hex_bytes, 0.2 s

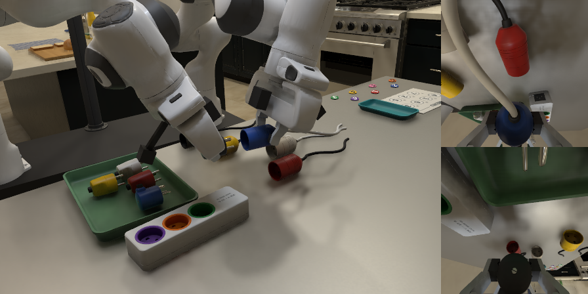R -43 300 661, 43 89 18, -39 0 92, 36. L 73 297 710, -35 93 -15, 38 0 -92, 40. Camera 400, -3 41 91, 100 6 0

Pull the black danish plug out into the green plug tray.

89381E7B57F68027F6AD684D85E7E47DB7FF7A5FDD
